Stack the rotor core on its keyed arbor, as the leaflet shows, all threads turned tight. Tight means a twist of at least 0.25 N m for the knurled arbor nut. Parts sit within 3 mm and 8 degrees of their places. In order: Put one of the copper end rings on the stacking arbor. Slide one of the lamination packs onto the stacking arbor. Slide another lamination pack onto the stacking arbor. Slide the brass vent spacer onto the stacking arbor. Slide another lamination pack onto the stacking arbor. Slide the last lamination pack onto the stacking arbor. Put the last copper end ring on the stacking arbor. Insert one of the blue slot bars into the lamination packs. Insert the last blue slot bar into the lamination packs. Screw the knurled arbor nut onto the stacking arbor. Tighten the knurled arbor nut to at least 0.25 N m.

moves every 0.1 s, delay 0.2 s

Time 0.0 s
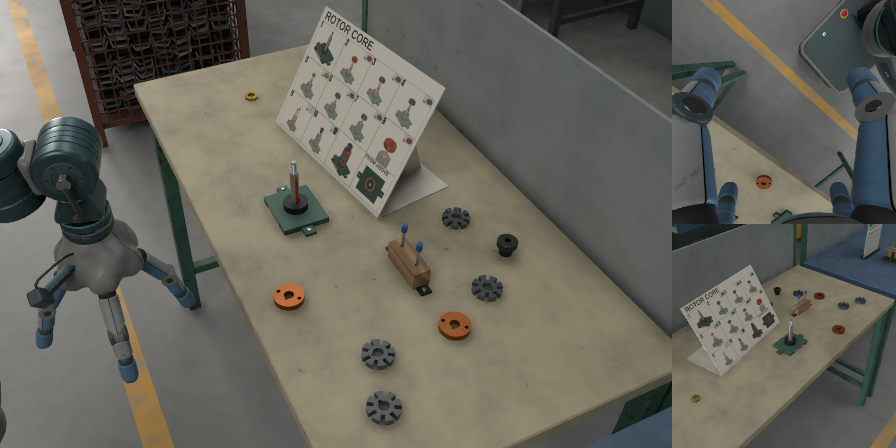C542 R425680409500600500463500593160t500407658i593500658m500593658r407500658e357637398

hold
B503500502
B510500509
B520500518
B530501527
B539501534
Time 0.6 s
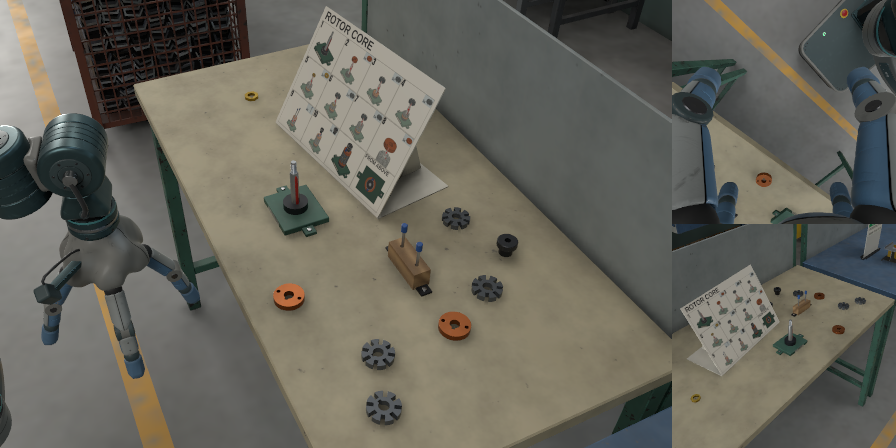C542 R428680412500600500462500592160t500407658i593500658m500593658r407500658e359637399

R501500502 B547502540
B553502546
B559503550
B563503553
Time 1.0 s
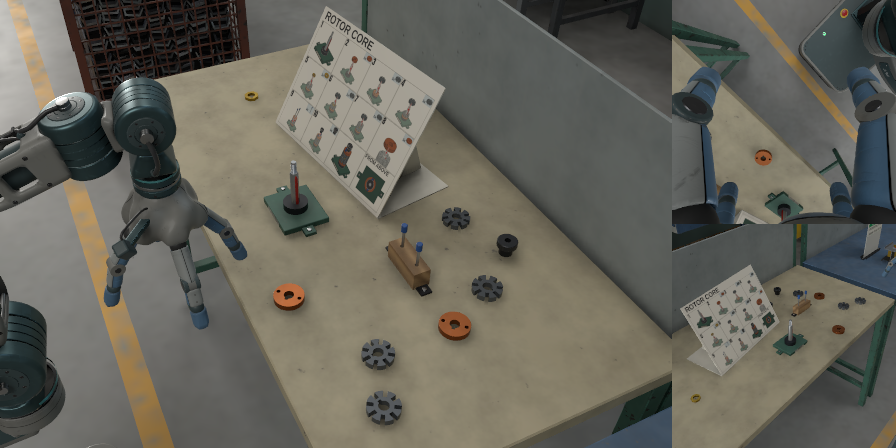C542 R445680433500600500452500587160t500407658i593500658m500593658r407500658e376637411

B565503555
B566504556
B566504557
B564503553
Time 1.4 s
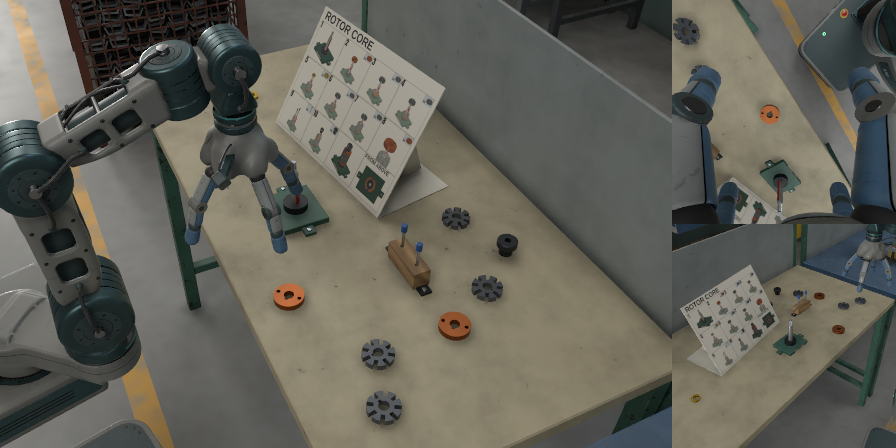C542 R463680463500600500439500580160t500407658i593500658m500593658r407500658e401637433

B560503549
B554503546
B548502540
B540502532
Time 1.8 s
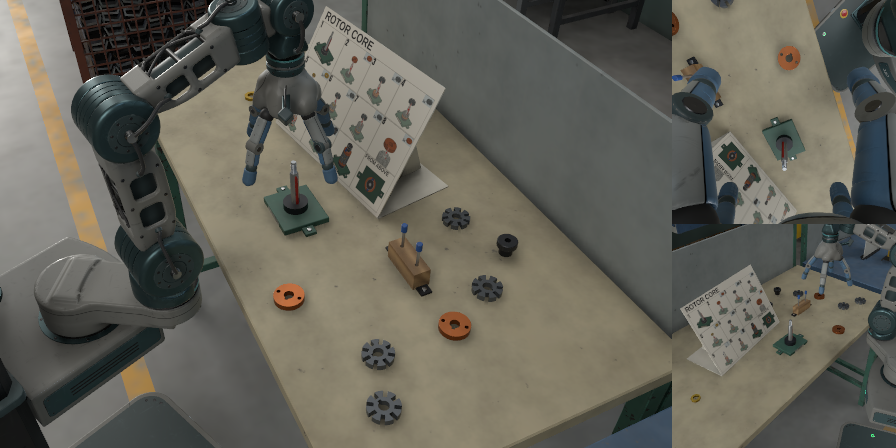C542 R478680500500600500427500568160t500407658i593500658m500593658r407500658e422637461

B531501526
B522501518
R500500498 B512501509
R500500498
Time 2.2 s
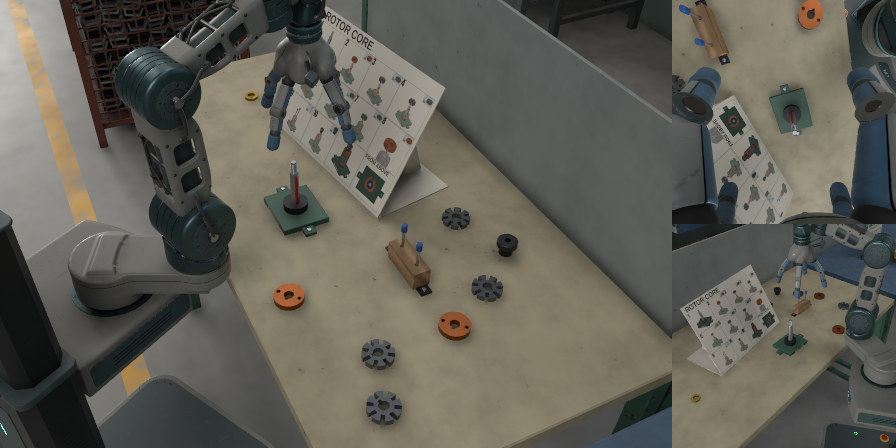C542 R485680527500600500419500559160t500407658i593500658m500593658r407500658e433637480

hold
hold
hold
hold
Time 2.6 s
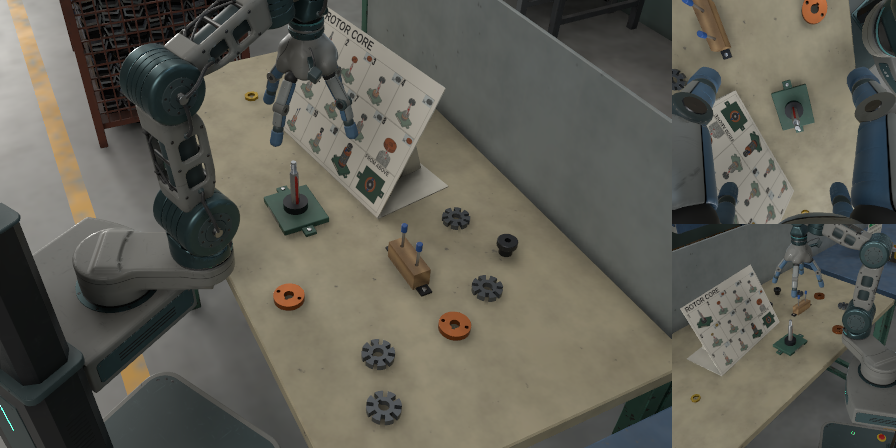C542 R486680529500600500419500558160t500407658i593500658m500593658r407500658e435637483

hold
R500498500 B500500500
R500492500e500492500
R500484500e500483500
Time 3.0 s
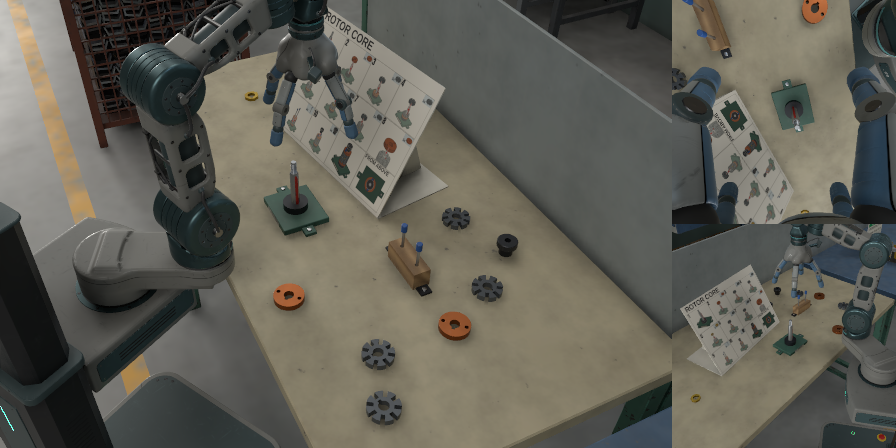C542 R486680529500600500419500558160t500407658i593500658m500593658r407500658e435637483

R500478500e500478500
R500475500e501478501
R500476500e500479501
R500482500e499479499
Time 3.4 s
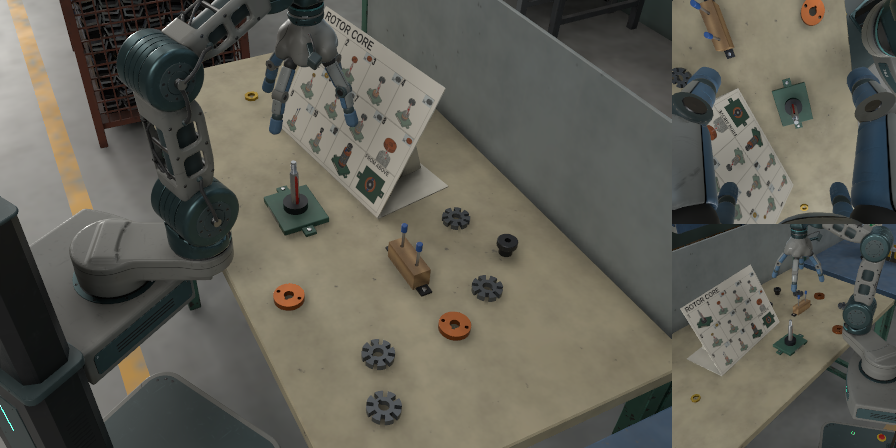C542 R486673529500600500419500558160t500407658i593500658m500593658r407500658e435631483

R500491500e499486498
hold
hold
hold
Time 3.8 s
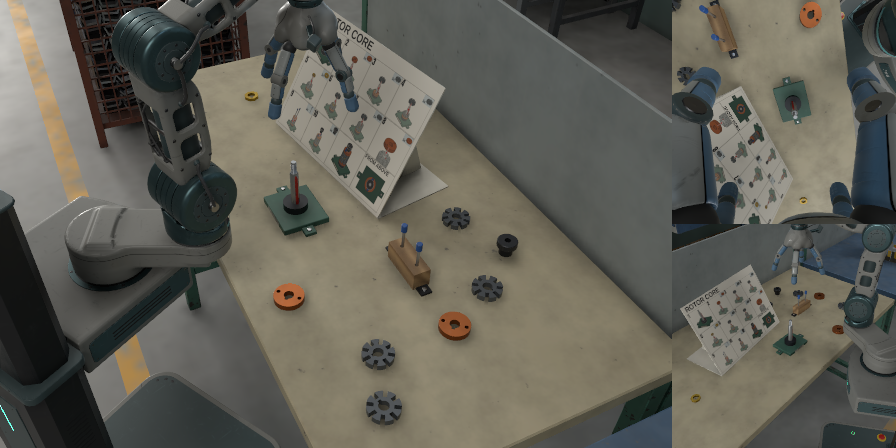C542 R486667529500600500419500558160t500407658i593500658m500593658r407500658e435623483

hold
R499507494500501500500t500502500i498500500m500498500r502500500
R497516487500503500500t500512500i488500500m500488500r512500500
R495527476500505500500
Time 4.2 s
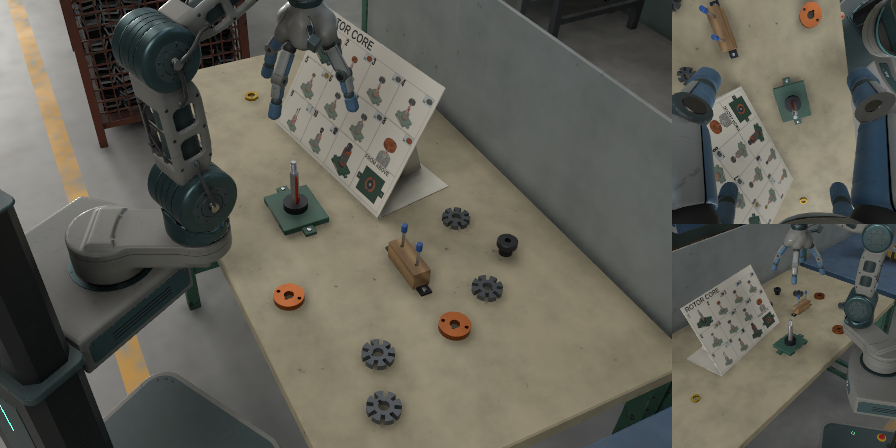C542 R486667529500600500419500558160t500407658i593500658m500593658r407500658e435623483

R493537468500507500500t500511499i489500499m500489499r511500499
R492544463500510500500t500511499i490500499m500490499r510500499
R492547460500512500500t500512500i489500500m500489500r511500500
R492548459500513500500t500513500i488500500m500488500r512500500
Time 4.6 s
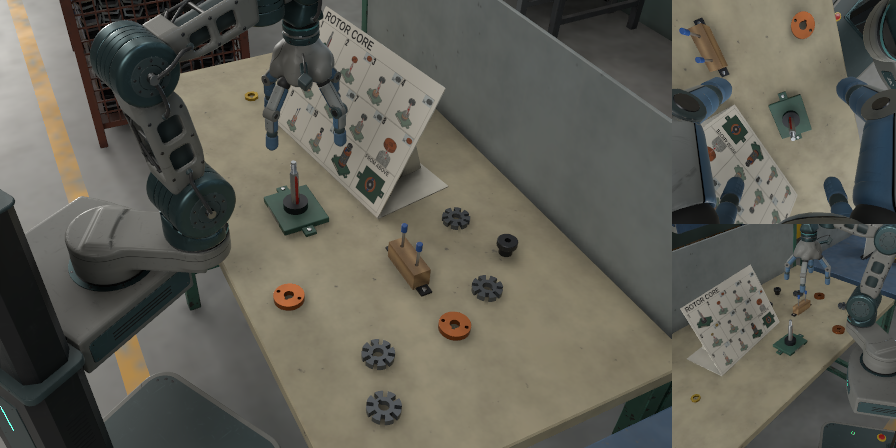C542 R483680518500600500424500565140t500421657i580500658m500580658r420500658e429624475

R491548458500513500500t500513500i488500500m500488500r512500500
R491549459500513500500t500512500i488500500m500488500r512500500
R491549460500513499500t500512500i488500500m500488500r512500500
R492549462500512499500t500512500i488500500m500488500r512500500e493499488
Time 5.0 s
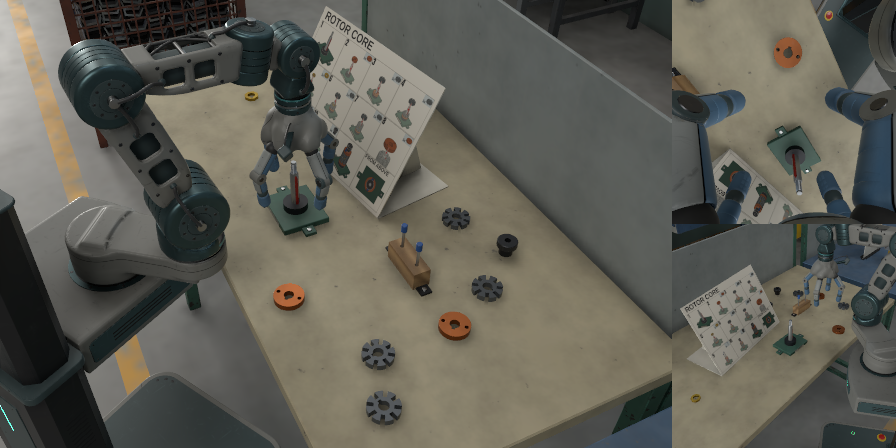C542 R480699502499600500436500577114t500435657i568500658m500568658r432500657e419626466

R493548464499510500500t500512500i488500500m500488500r512500500e508492482
R494544470499508500500t500505500i488500500m500488500r512500500e518489479
R496537478500506499500t500504500i495500500m500495500r505500500e520491484
R497527488500504499500i495500500m500495500r505500500e516495492
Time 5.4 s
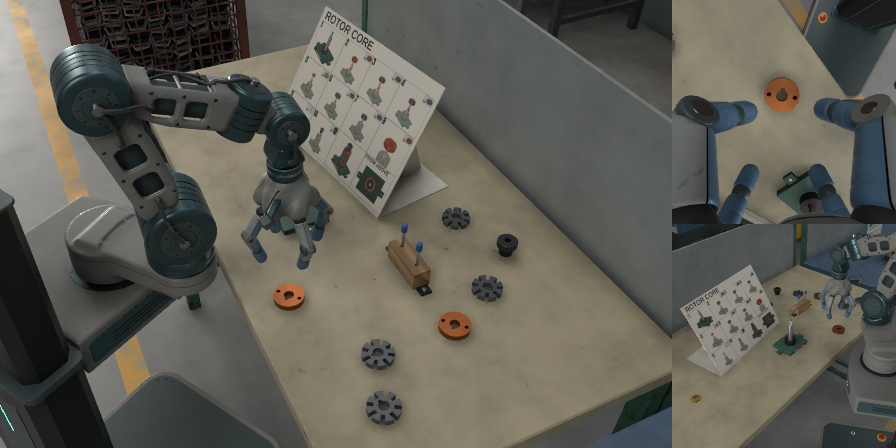C542 R477723484499600500452500588081t500452657i552500658m500552658r448500658e417626460

R498518495t500507499i492500498m500492498r508500498e511498498
R500509498t500501500i499500500m500499500r501500500
Ri499500500m500499500r501500500
Ri502500501m500502501r498500501
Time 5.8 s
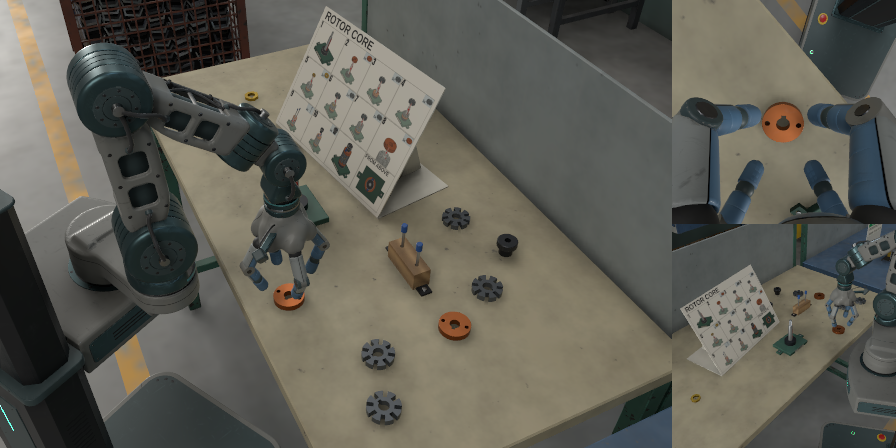C542 R475734479500600500457500590068t500457657i544500657m500544657r456500657e424623457

hold
R500501501
R500506501
R500512500
R501517500
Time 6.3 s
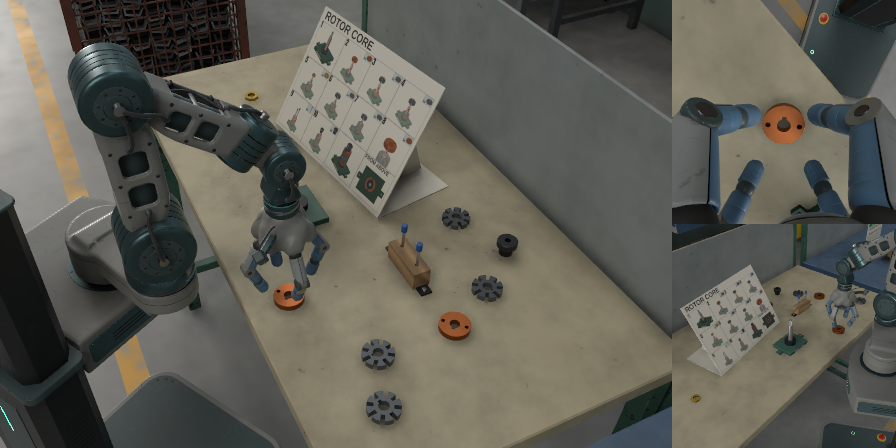C542 R476734479500600500456500590072t500455657i546500658m500546658r454500658e425623457

R501520500e519502502
R500517500500499500500
R499513500
R500510501
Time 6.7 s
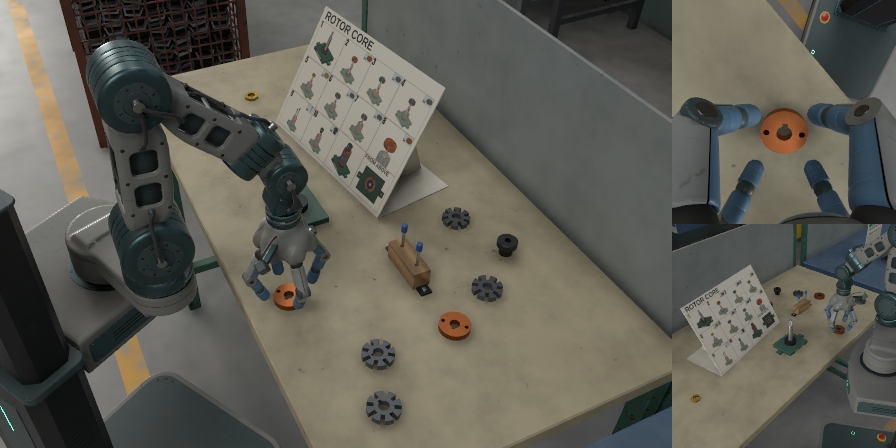C542 R476740479500600500456500590072t500455657i546500658m500546658r454500658e431623458

R501508500
R500505499
hold
hold
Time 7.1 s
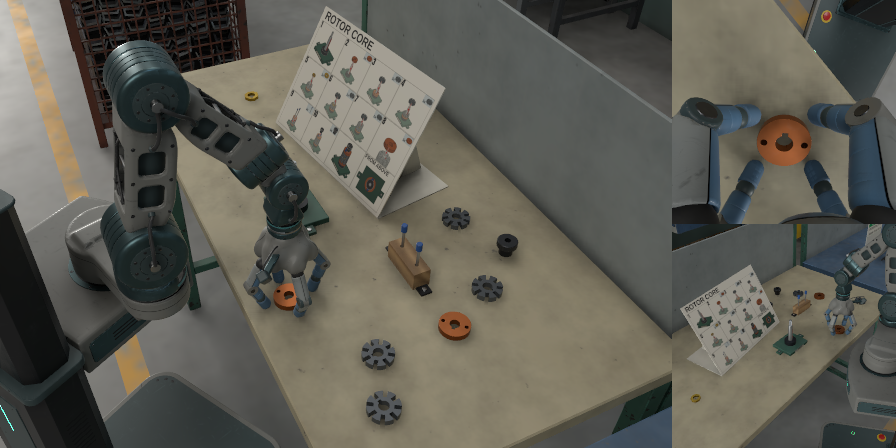C542 R476746479500600500456500590072t500455657i546500658m500546658r454500658e436624460

R500501500t500506500i494500500m500494500r506500500
Rt500512500i488500500m500488500r512500500
Rt500511500i488500500m500488500r512500500
Rt500504499i493500498m500493498r507500498
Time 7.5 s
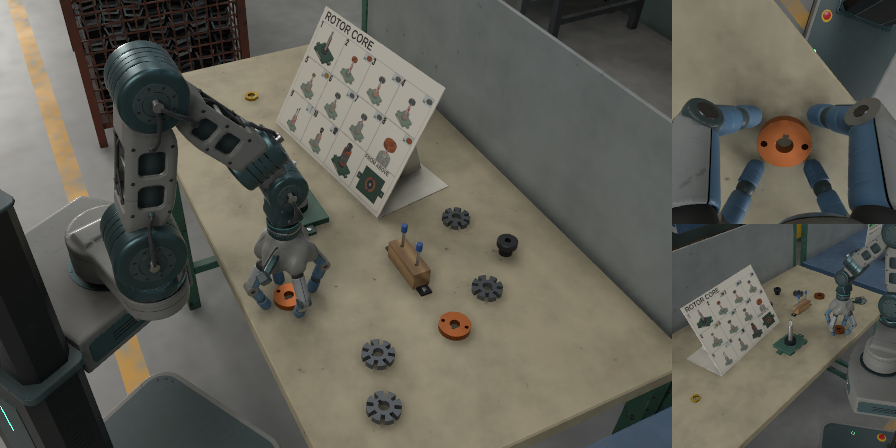C542 R476746479500600500456500590066t500458657i544500658m500543658r456500658e436624460

Rt500513495i479500492m500478492r521500492
Rt500524488i464500481m500462480r537500481
R500499500t500530485i457500475m500455474r544500475
R500492501i457500474m500455473r544500474e492501494
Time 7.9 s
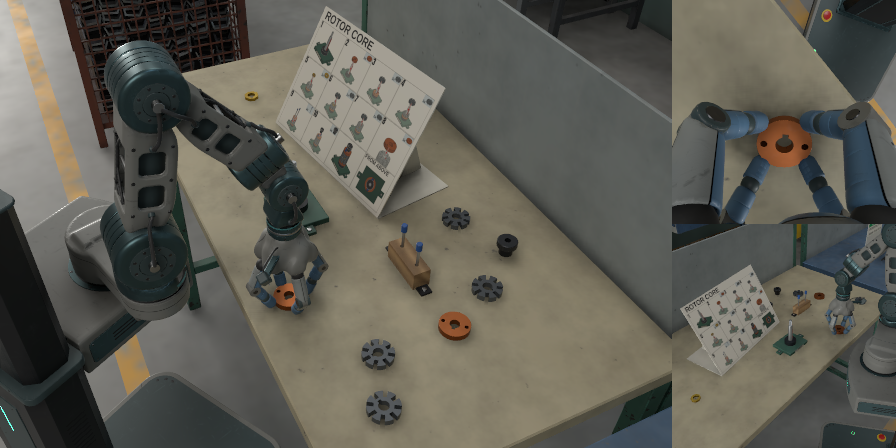C542 R476746479500600500456500590052t500465657i535500657m500536657r464500657e436624460

R500482504500499500500e484500490
R499470512500494500500e480498490
R501462523500489500500e481497493
R501459535500484500500
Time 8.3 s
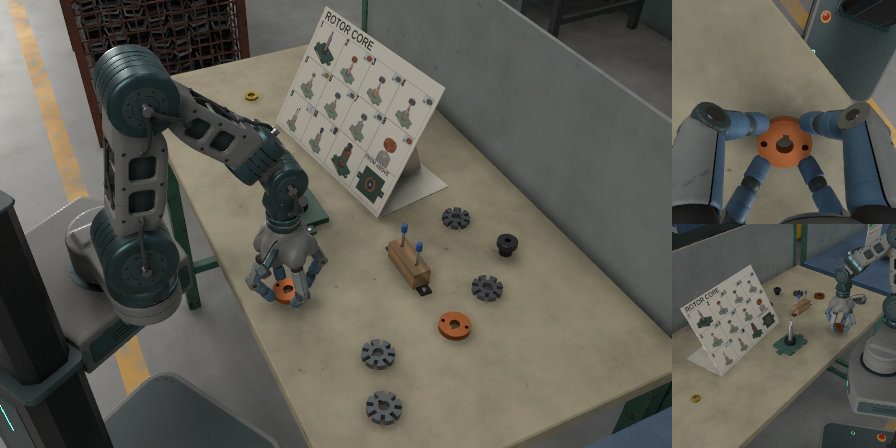C542 R476741480500600500454500589050t500466656i534500656m500535657r465500657e432624458

R502460543500481500500
R501462548500478500500
R501465551500477501500
R501470553500476501500
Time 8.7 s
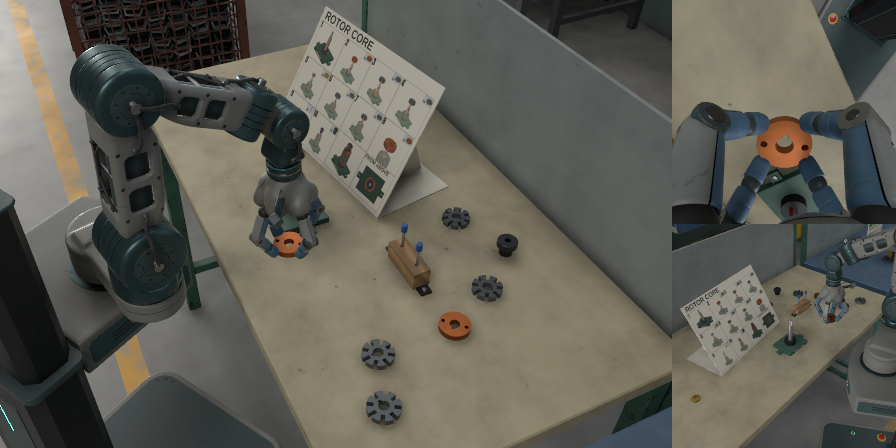C542 R476724496501600500434501575050t500466656i534500656m500535657r465500657e427623457

R501476555500477500500
R501483557501478500500
R501489556501480500500
R501495548500485500500
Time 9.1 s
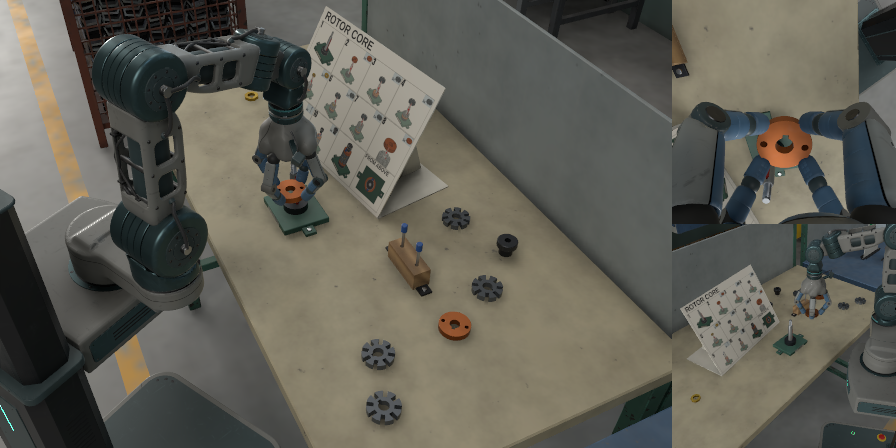C542 R476712519500600499412501548050t500466656i534500656m500535657r465500657e433623464

R501499539500489500500
R500501527501493500500
R500500517501496500500
R500499508
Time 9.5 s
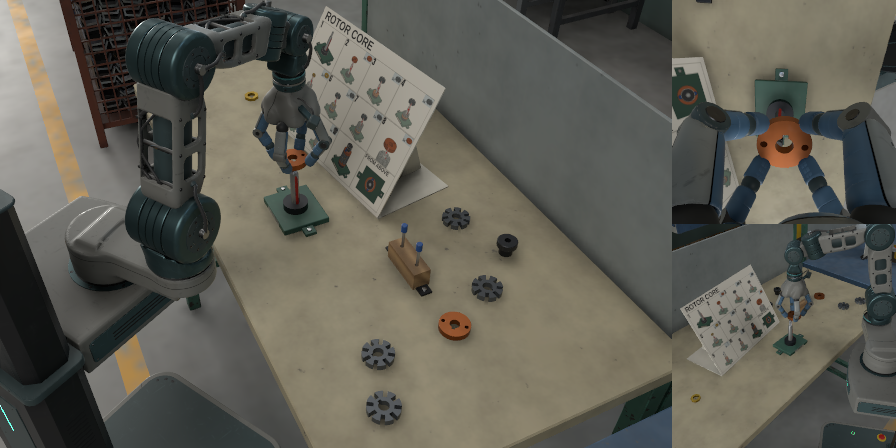C542 R477710537500600499404500530050t500466656i534500656m500535657r465500657e441624478

hold
hold
hold
R500506499501499500500
R500513499501499501500
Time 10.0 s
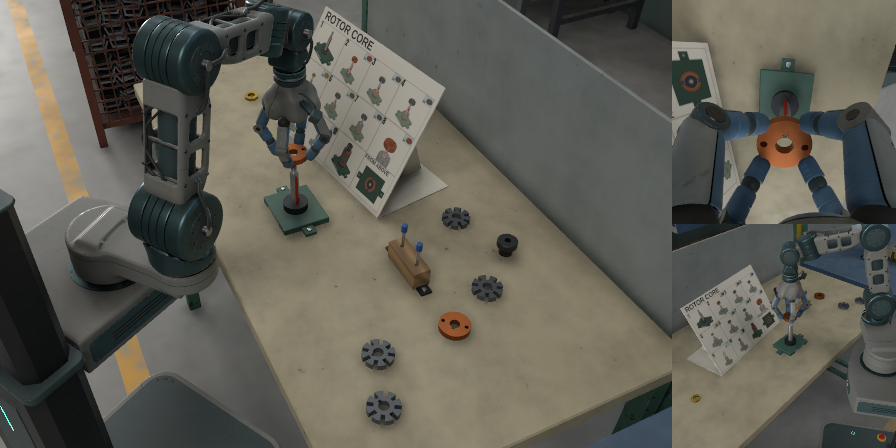C542 R477710542500600500403500526050t500466656i534500656m500535657r465500657e442625482

R500518499501498502500
R501519499
R500515499
R499511500
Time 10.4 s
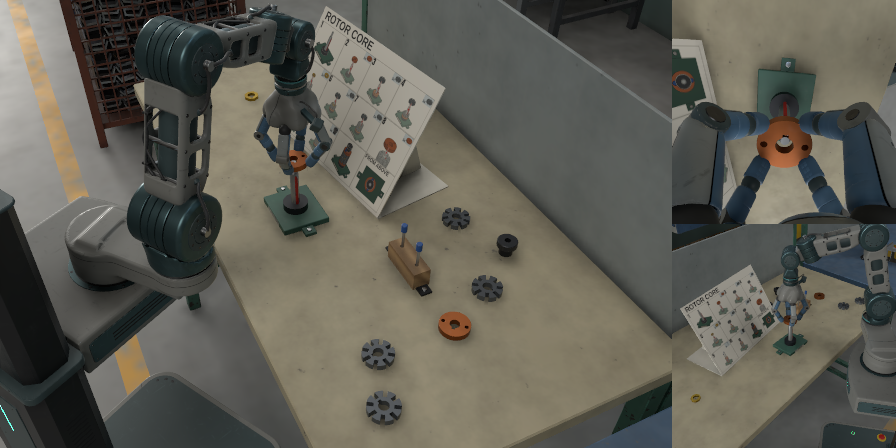C542 R477716541498600501403498524050t500466656i534500656m500535657r465500657e443625483

R500509501
R500510500
R500514501
R500518501e504507505
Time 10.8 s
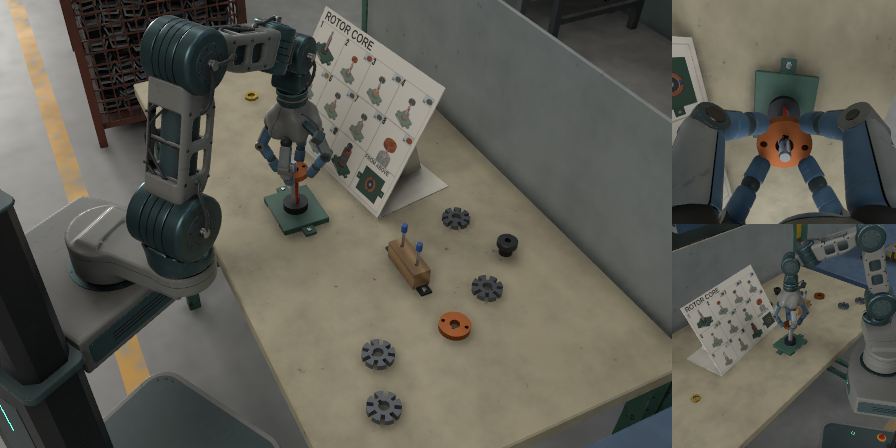C542 R477721541498600501403498524050t500466656i534500656m500535657r465500657e444626484

R500523501
R500525500
R500523501
R501518500
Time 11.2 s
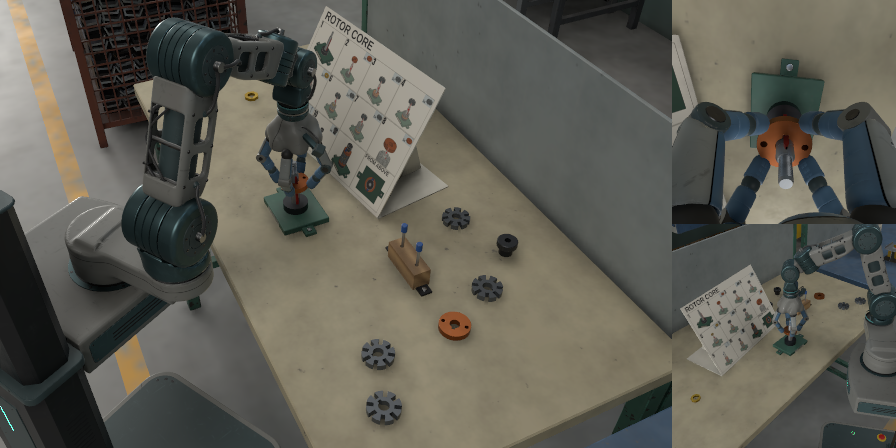C542 R477729541498600501403498524050t500466656i534500656m500535657r465500657e446628487

R500512500
R500507501
R500503501
hold
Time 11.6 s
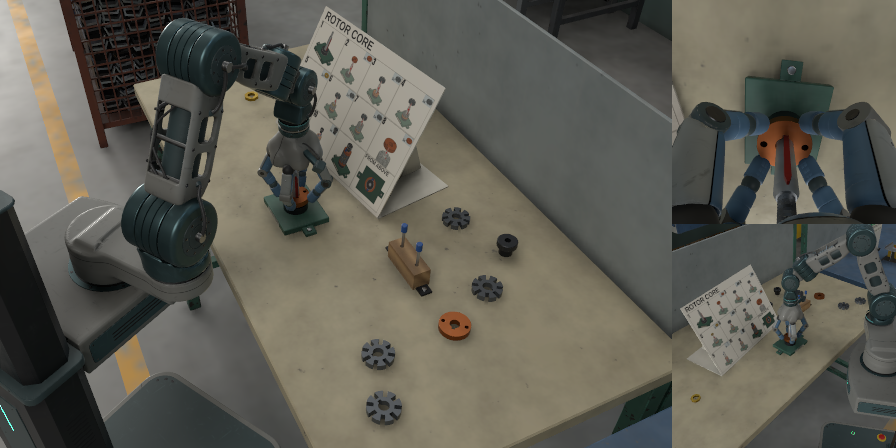C542 R477738541498600501403498524050t500466656i534500656m500535657r465500657e448630490

hold
Rt500515494i476500490m500475489r524500489
Rt500500501i499500500m500499500r499500500
Rt500498500i502500500m500502500r498500500
Rt500496500i504500500m500504500r496500500
Rt500492500i508500500m500507500r492500500
Rt500491500i509500500m500508500
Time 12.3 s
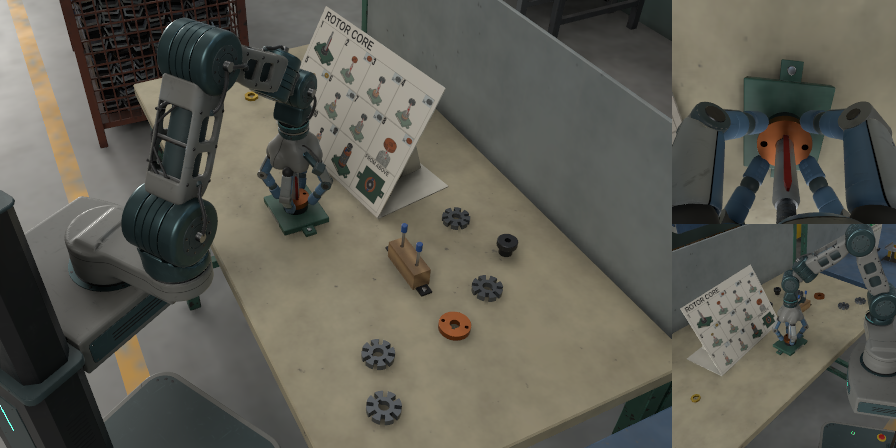C542 R477739541498600501403498524054t500464657i537500657m500538657r463500657e448630491

Rt500494501i506500500m500505500
hold
R500494499
R500485499
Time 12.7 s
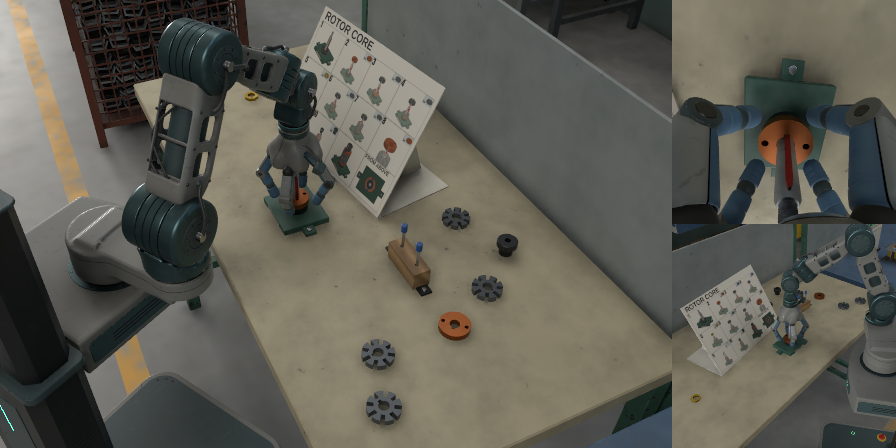C542 R477739541498600501403498524071t500456657i545500657m500545657r456500657e448630491

R500471500500501500500
R500455500500503500500t500499500
R501448499499505500500
R503451497499507501500
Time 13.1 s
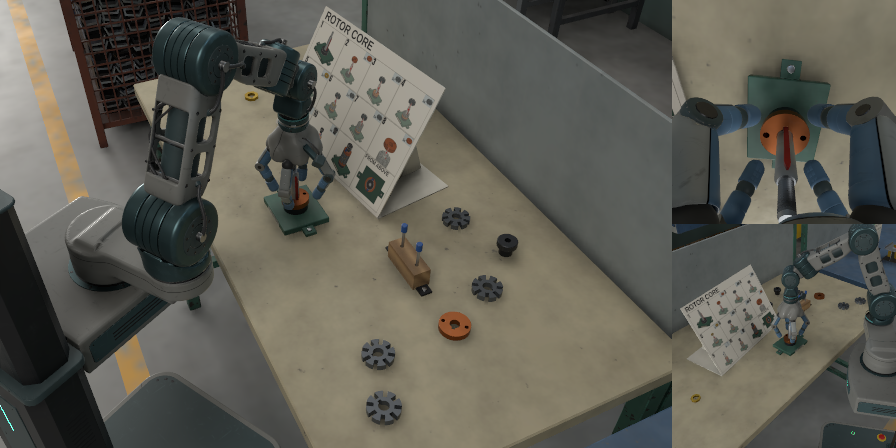C542 R477732541498600502403498524071t500455657i546500657m500545657r455500657e447629488

R513460490499507501500
R526469478499508500500
R538478467499509500500
R547486461499511500500
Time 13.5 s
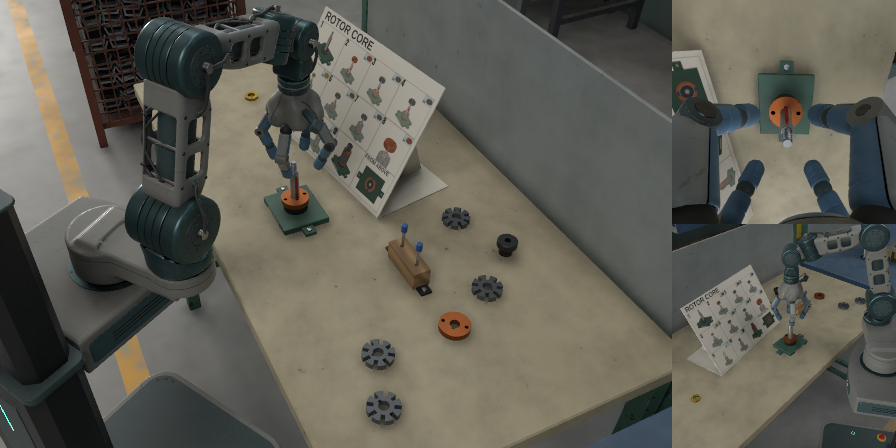C542 R479712539498600501406498533072t500454657i546500657m500545657r455500657e443625481

R551494458499512500500
R552498456500513500500e518507492
R553501458499513500500e523510494
R555503461499513499500
